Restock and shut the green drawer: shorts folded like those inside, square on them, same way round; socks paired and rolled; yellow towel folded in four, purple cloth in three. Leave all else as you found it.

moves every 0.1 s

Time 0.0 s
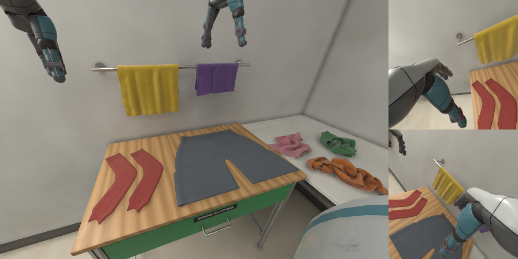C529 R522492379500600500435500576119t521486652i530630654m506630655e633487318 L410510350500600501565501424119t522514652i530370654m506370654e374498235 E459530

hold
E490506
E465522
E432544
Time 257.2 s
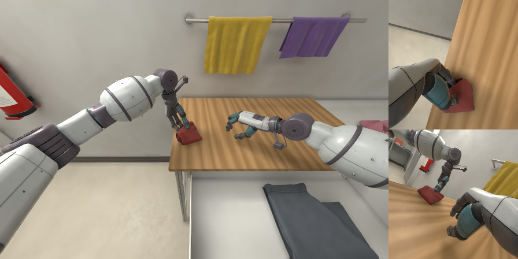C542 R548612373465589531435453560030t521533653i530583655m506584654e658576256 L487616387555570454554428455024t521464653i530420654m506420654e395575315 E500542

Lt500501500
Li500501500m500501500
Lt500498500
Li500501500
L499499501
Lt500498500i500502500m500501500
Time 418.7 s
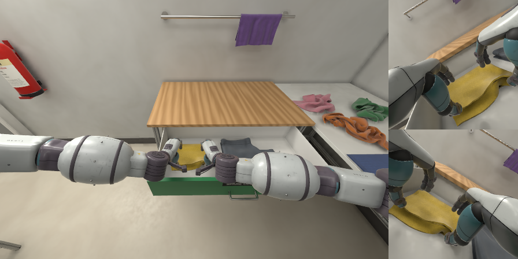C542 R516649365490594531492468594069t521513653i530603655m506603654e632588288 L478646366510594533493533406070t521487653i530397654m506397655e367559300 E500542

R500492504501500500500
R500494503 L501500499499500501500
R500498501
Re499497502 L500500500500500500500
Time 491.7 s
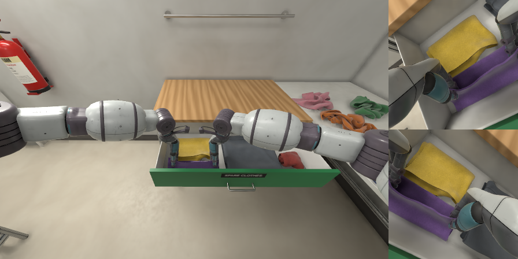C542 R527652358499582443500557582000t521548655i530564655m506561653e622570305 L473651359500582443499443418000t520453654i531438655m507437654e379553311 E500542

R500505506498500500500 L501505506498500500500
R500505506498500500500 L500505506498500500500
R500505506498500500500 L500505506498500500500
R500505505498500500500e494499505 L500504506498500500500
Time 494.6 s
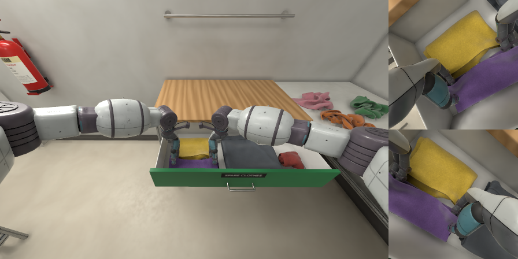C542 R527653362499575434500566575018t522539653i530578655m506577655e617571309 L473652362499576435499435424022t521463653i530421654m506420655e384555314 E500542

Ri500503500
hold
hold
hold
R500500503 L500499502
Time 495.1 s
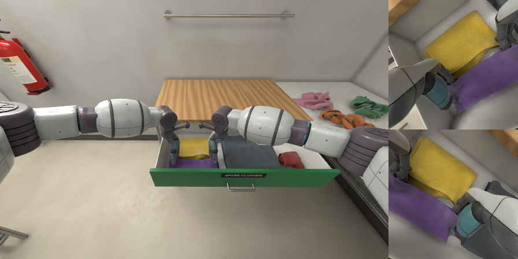C542 R527653362499575434500566575025t522535653i530581655m506580655e617571309 L473652362499576435499435424025t521464653i530419654m506419655e384555314 E500542

R500500505 L500499505e504496503
R500499506 L500499506
R501498507 L501498506
R500497507 L501497506
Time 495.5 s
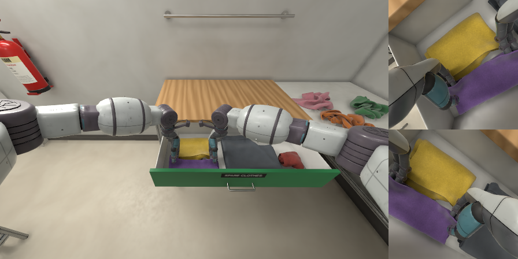C542 R527652364499575434500566575025t522535653i530581655m506580655e616571309 L473652365499576435499435424025t521464653i530419654m506419655e385554315 E500542

R500496506 L500496507
R500497506 L500496507
R500497507 L500496506
R500496507502500499500 L500496507501500500500
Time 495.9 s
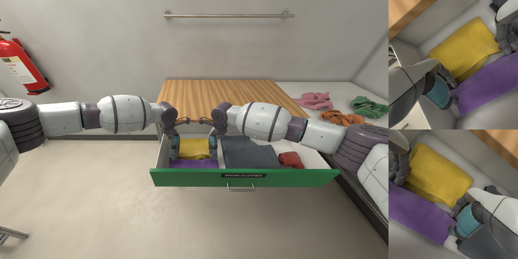C542 R527651367499575434500566575025t522535653i530581655m506580655e614570310 L473650367500576435499435424025t521464653i530419654m506419655e387554316 E500542

R500494508504500499500 L500495508503500500500
R500492508504500500500 L500493508504500500500
R500491507504500500500 L500491507504500500500
R500490506504500500500 L501490506504500500500
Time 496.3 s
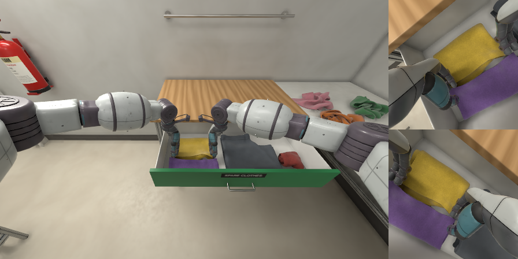C542 R527647371500579439501561579025t522535653i530581655m506580655e615569311 L473647371500579439499439421025t521464653i530419654m506419655e386552316 E500542

R500489504505500500500e505491500 L501489504505500500500
R500486501507500500500 L500486501507500500500
R500483498510500501500 L499483499510500500500e486485493
R500478497512500500500 L500478498512500500500
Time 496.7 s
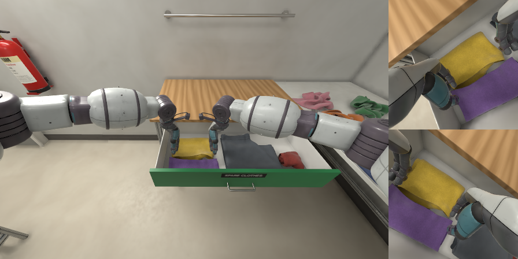C542 R527641371499586449501551586025t522535653i530581655m506580655e619565309 L473640372500586449499449414025t521464653i530419654m506419655e383548314 E500542

R500475497513500500500 L500475497513500500500
R500473498513500500500 L500474497513500500500
R500474498511500500500 L500474498511500500500
R500483499507500500500e508490496 L500483499507500500500
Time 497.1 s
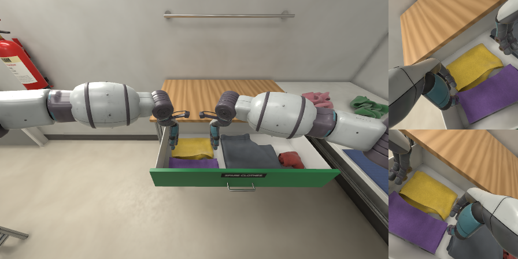C542 R527631371500593464501536593025t522535653i530581654m506580655e625561306 L473631372499593464500464407025t521464653i530419654m506419655e376542310 E500542

R500494500 L500494500
hold
hold
hold
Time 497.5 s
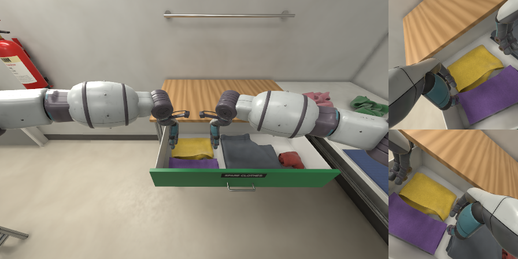C542 R527630371500594466501534594025t522535653i530581654m506580655e626559305 L473630371500594466499466406025t521464653i530419654m506419655e375542309 E500542

hold
hold
L500499500
hold
L500500500
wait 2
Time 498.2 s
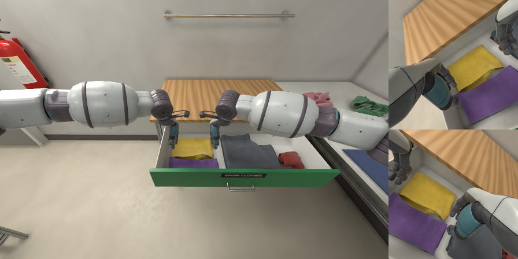C542 R527630371500594466501534594025t522535653i530581654m506580655e626559306 L473629372500594466499466406025t521464653i530419654m506419655e375542309 E500542

R502492497506500500500t500502500i500497500m500496500 L499491498505500500500t500504500i500496500m500496500e494492496
R503484494513500500500t500504500i500495500m500495500 L498483497511500500500t500508500i500493500m500493500
R504480491516500500500m500495500 L497479496513500500500t500511500i500490500m500490500
R504482490516499500500t500503500i500495500m500495500 L496480496513500500500t500510500i500491500m500491500
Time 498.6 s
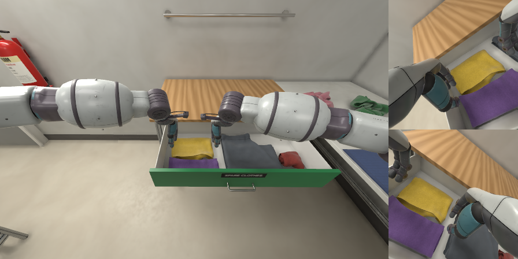C542 R528625370500598480501520598018t522538653i530576655m506576655e631558302 L473623371500598478499478402038t521471653i530413654m506412655e371538306 E500542

R504487492515499500500t500503500i500495500m500495500 L495483497513500500500
R504491493515500500500t499503500i500495500m500495500e515499486 L495486497513500500500t500500501i500500501m500501500
R504493493516500500500t499503501i500495500m500494500e512501487 L495487497513500500500t500502500i500499500m500499500
R504494492516500500500t500503501i500495500m500494500e512505486 L494486497512501500500t500505500i500495500m500495500
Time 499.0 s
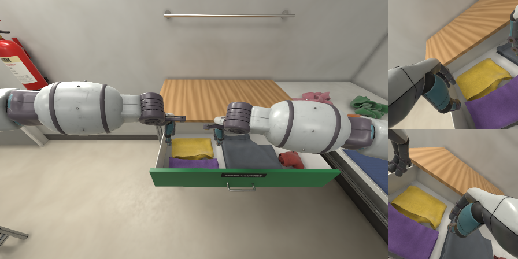C542 R530620368500600501501499600010t521541653i530571655m506571655e637558296 L471617371500600495499495400048t521476653i530408655m506408655e365537301 E500542

R503496491516500500500t500504500i500495500m500494500e512509486 L494487496511501500500t500509500i500491500m500491500
R504496492516500500500t500506500i500495500e510509487 L493487497511500500500t500511500i500489500m500489500
R504498492516500500500t500506500e509511487 L492489497512500500500t500511500i500489500m500489500
R504498493517500500500t500505500e508512487 L492489497512500500500t500508500m500492500
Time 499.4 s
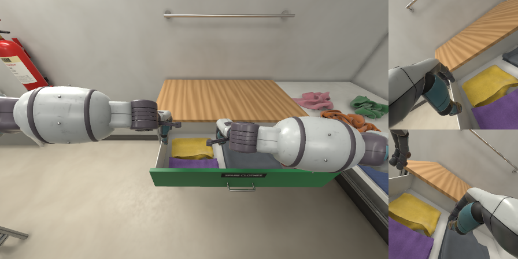C542 R532618365500596527501473596000t521547654i530565655m506564655e642561290 L468611370500599515499515401071t521488653i530396655m505396655e360538296 E500542

R503499492517500500500t500503499i500497499m500499499e507513487 L492490497511500500500
R504500492516500500500t501512496i499492497m500496498e506514487 L491491497511500500500
R504502492516500500500t502519493i499487495m501494497e505515488 L490492496512500500500
R503502493516500500500t503527489i499482492m501493496e503515490 L490493496511500500500
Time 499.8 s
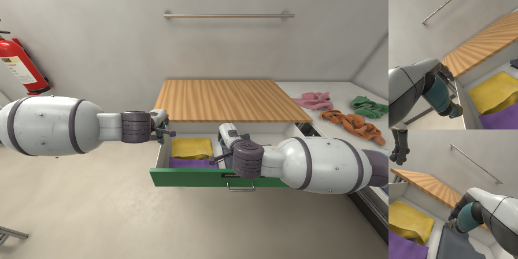C542 R533617363500587550501450587000t521551653i530564655m506561653e644567285 L464606369500595532499532405079t521492653i530392655m505392655e355540291 E500542

R502501496510500500500t503518493i499487495m500496498 L494495498507500500500
Rt501509496i499493497m500499499 L498499500
Rt500501499i499498499m500502501
R500502501t500499499i501499499
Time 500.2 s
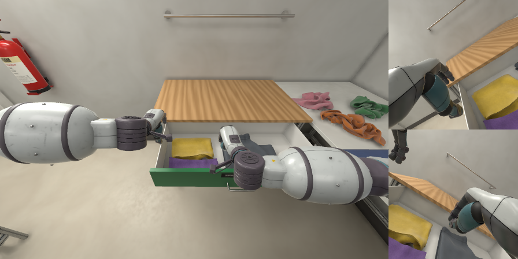C542 R534617362500582557501443582000t521551652i530564655m506561653e645569283 L462605369500593538499538407079t521492653i530392655m505392655e353541289 E500542

Ri501500500m500502501
hold
Ri500499500
L500501501
Rt501506498i499495498m500498499
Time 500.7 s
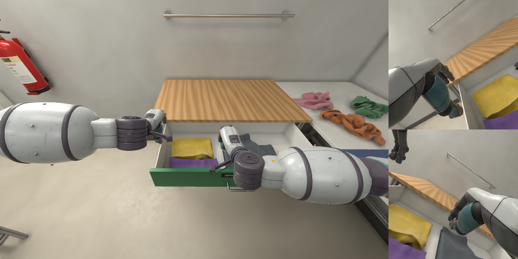C542 R534617362500582557501443582000t520550652i531565655m506563654e645569283 L462605369500593537499537407079t521492653i530392655m505392655e354541289 E500542

Rt501502500i500498499m499500500
Rm499500500
Ri500499500m500501500
B497499500
Rm501500500 B487495500
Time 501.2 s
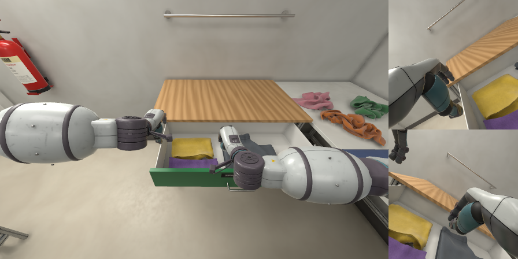C542 R534617362500582557501443582000t521550652i531565655m506563654e645569283 L462605369500593537499537407079t521492653i530392655m505392655e354541288 E500542

B474488499
R502497496501500500500 B462482499
B452478499
B446476498
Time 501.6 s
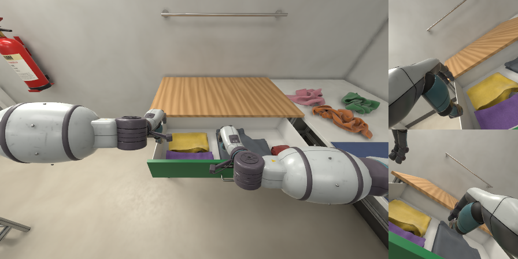C542 R534617362500582557501443582000t521550652i531564655m506563654e645569283 L462605369500593537499537407079t521492653i530392655m505392655e354541288 E500542

B445475498
B448476498
B454479499
B463483499
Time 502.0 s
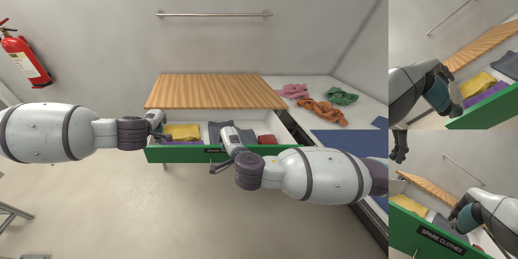C542 R534617362500582557501443582000t521550652i531564655m506563654e645569283 L462605369500593538499538407079t521492653i530392655m505392655e353541289 E500542

Rt501503500i499497499 B475489499
R498502503 B488495500
hold
hold
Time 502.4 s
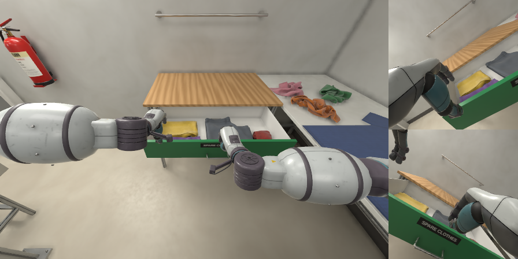C542 R534617362500582558501442582000t521550653i530564655m506563654e645569283 L462605369500593538499538407079t521492653i530392655m505392655e353541289 E500542

hold
Rt501502499i500498499
hold
L500499499
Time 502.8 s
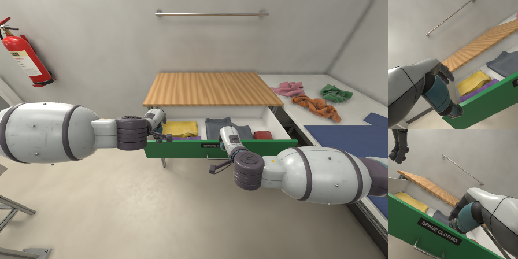C542 R534617362500582557501443582000t521550653i530565655m506563654e645569283 L462605369500593537499537407079t521492653i530392655m505392655e353541289 E500542

hold
hold
hold
hold
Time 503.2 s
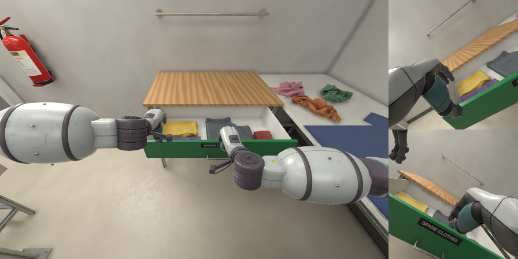C542 R534617362500582557501443582000t521550652i530565655m506563654e645569283 L462605369500593537499537407079t521492653i530392655m505392655e354541288 E500542

R499512499505500500500
R498524499510500500500t501501500
R497530499512500500500e493525497
R497527500512500500500e492523498
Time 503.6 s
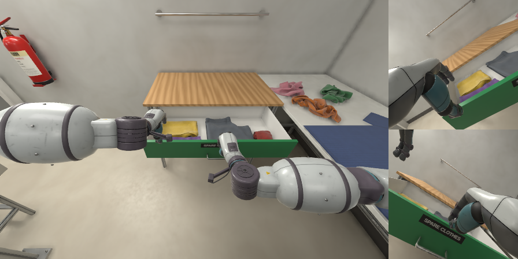C542 R533624363500575566501434575000t521550653i530565655m506563654e643576282 L462605369500593537499537407079t521492653i530392655m505392655e353541289 E500542

R498526499512499500500e492522497
R499525499512499500500t501502499e493521496
R499524500510500500500e492520497
R500523502509500500500e491518499
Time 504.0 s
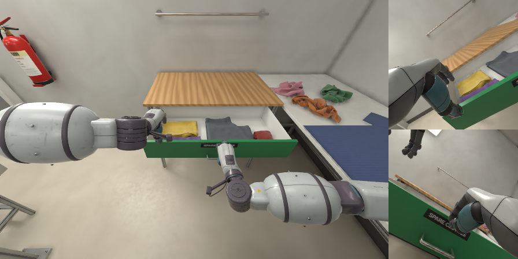C542 R533633363500564577500423564000t521550652i530565655m506563654e640585281 L462605369500593537499537407079t521492653i530392655m505392655e354541289 E500542

R500523503508500500500e491516500
R500521504508500500500e490515501
R500517505508500500500
R500513505507500500500
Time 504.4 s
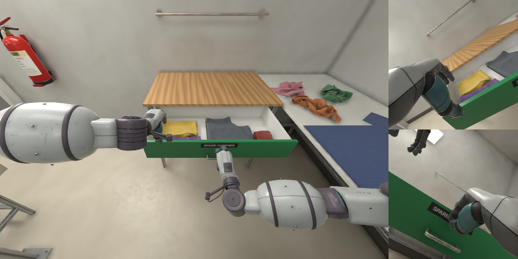C542 R533642365500553585500415553000t521550652i530565655m506563654e636591281 L462605369500593537499537407079t521492653i530392655m505392655e354541289 E500542

R500507506504500500500
R500503506
R500502506
R500501506
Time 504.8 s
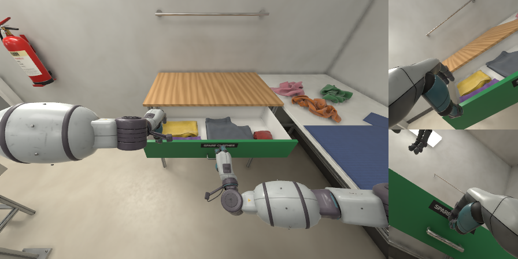C542 R533644368500550586500414550000t521550652i530565655m506563654e634593281 L462605369500593537499537407079t521492653i530392655m505392655e354541289 E500542

R500501507
R500500507
R500500504t501502500
hold
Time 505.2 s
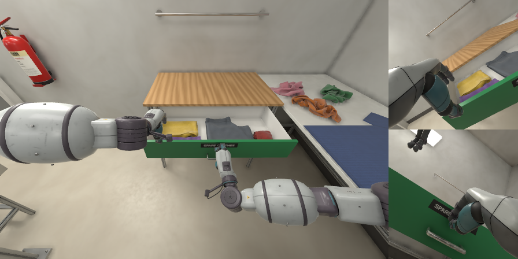C542 R533644370500550586500414550000t521550652i530565655m506563654e634593282 L462605369500593537499537407079t521492653i530392655m505392655e354541289 E500542

hold
hold
R500500503
R500500507
R500500509
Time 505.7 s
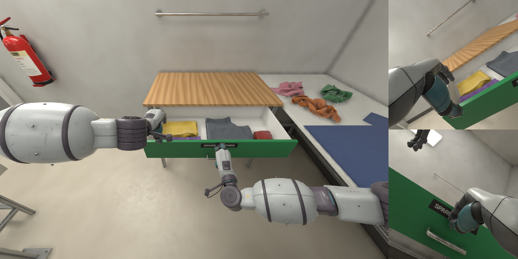C542 R533644371500550586500414550000t521550653i530565655m506563654e633593282 L462605369500593537499537407079t521492653i530392655m505392655e354541289 E500542

R500500509e497497505
R500500510e497497506
R500500511e497498505
R500500513e497499505
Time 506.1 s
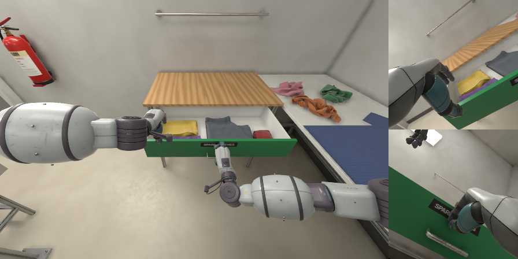C542 R533644375500550586500414550000t520549653i530563654m506563654e632593284 L462605369500593537499537407079t521492653i530392655m505392655e354541289 E500542

R500500515t501502499e496499505
R500500516e496499505
R500500517e495498506
R500500519e495498507
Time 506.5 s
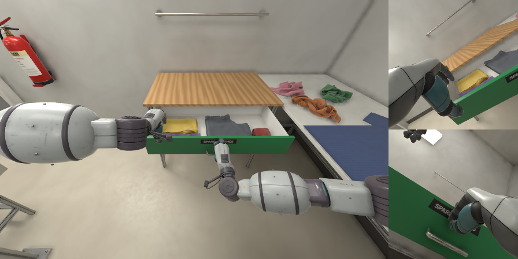C542 R533644381500550586500414550000t520549653i530563654m506563654e631592286 L462605369500593537499537407079t521492653i530392655m505392655e354541289 E500542

R500500521e494498507
R500500522i500501500e494499507
R500500523t501502499e493498508
R500501523e493498509
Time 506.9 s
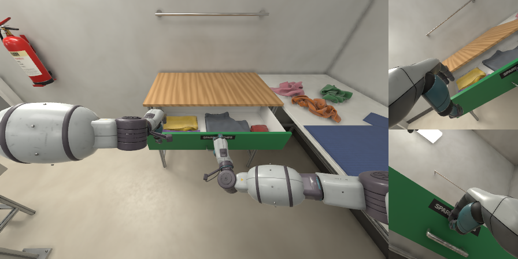C542 R532644388500550586500414550000t520549653i530563654m506562654e628592289 L462605369500593537499537407079t521492653i530392655m505392655e354541289 E500542

R500500524e493498509
R500500525e492499509
R501500526e491498509
R501500526e491498509
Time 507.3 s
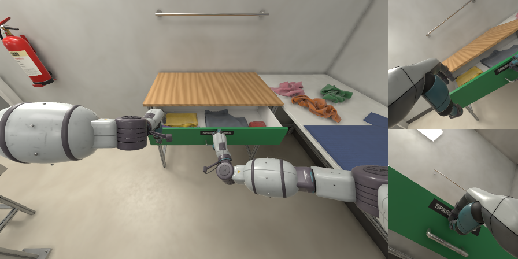C542 R532644399500550587500413550000t520549652i530563654m506562654e625591293 L462605369500593537499537407079t521492653i530392655m505392655e354541289 E500542

R500500526e491499509
R500500526e490499509
R500500526i501501500e490498509
R500500526e489498510
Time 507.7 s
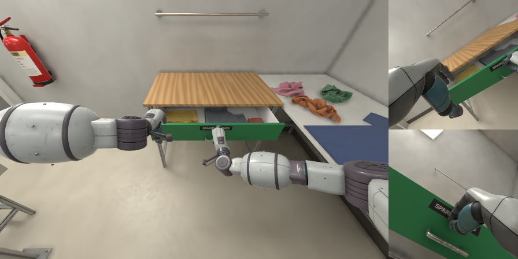C542 R533644410500550587500413550000t520549652i530563654m506562653e621590297 L462605369500593538499537407079t521492653i530392655m505392655e354541289 E500542

R500501525e489499509
R500501524i500501501e489499509
R500501524e489499509
R500501524e489500509
